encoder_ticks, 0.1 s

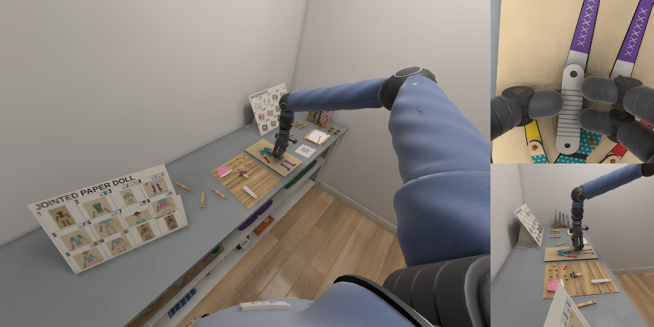R joints 98 42 -120 80 -66 9 -1, 868 -423 21, 0 -1 -100, -63 77 -1, 13, tips 0 -19 159, 15 16 160, -15 17 160. Torso joints 707. Base. Camera 138 -26 723, 70 -16 -69, -22 -97 0
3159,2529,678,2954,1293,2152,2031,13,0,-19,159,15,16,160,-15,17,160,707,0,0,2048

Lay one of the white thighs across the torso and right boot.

3157,2530,679,2954,1293,2152,2037,0,0,-16,157,15,13,159,-15,14,159,707,0,0,2048
